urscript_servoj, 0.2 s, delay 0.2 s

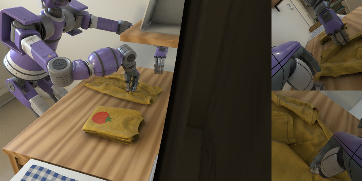R joints 102 24 -70 84 84 -78 -34, 533 -10 36, -1 -20 -98, 1 98 -20, 0, tips 15 43 124, 21 50 125, 4 50 126, -13 47 122. L joints 103 43 -67 62 127 -67 -74, 623 171 82, 8 -34 -94, -20 92 -35, 25, tips 15 -27 124, 21 -66 125, 4 -66 125, -13 -67 121. Torso joints 325. Base. Camera 940 -932 592, -32 81 -49, 92 39 3
servoj([1.7843, 0.4147, -1.2159, 1.4730, 1.4622, -1.3633, -0.5947]) # right
rq_move(255) # right
set_thumb([0.015, 0.043, 0.124]) # right
set_index([0.021, 0.050, 0.125]) # right
set_middle([0.004, 0.050, 0.126]) # right
set_ring([-0.013, 0.047, 0.122]) # right
servoj([1.7963, 0.7531, -1.1730, 1.0799, 2.2127, -1.1708, -1.2873]) # left
rq_move(189) # left
set_thumb([0.015, -0.027, 0.124]) # left
set_index([0.021, -0.066, 0.125]) # left
set_middle([0.004, -0.066, 0.125]) # left
set_ring([-0.013, -0.067, 0.121]) # left
set_torso([0.325])
set_base([0.000, 0.000, 0.0000])

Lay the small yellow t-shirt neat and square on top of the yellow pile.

servoj([1.7857, 0.4113, -1.2158, 1.4743, 1.4603, -1.3631, -0.5903]) # right
set_thumb([0.020, 0.080, 0.103]) # right
set_index([0.019, 0.028, 0.114]) # right
set_middle([0.005, 0.035, 0.118]) # right
rq_move(190) # left
set_index([0.021, -0.067, 0.125]) # left
